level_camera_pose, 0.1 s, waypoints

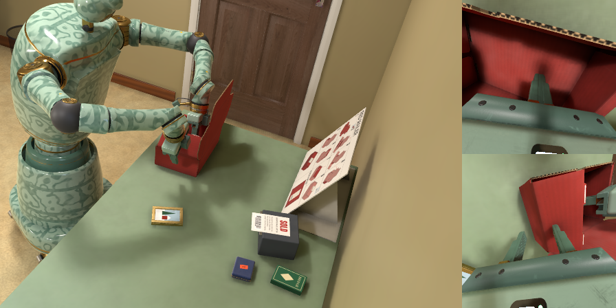R -29 974 1287, 13 89 44, 27 -46 85, 54. L 18 1052 1466, -2 96 -27, 29 27 92, 0. Base. Camera 1830, 9 59 80, 99 -15 0
R493744572513589544527454585054 L505763616498596473529527592000 B500500500

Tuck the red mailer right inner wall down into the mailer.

R494745574513589544527454585050 L505765616498595469529530591000
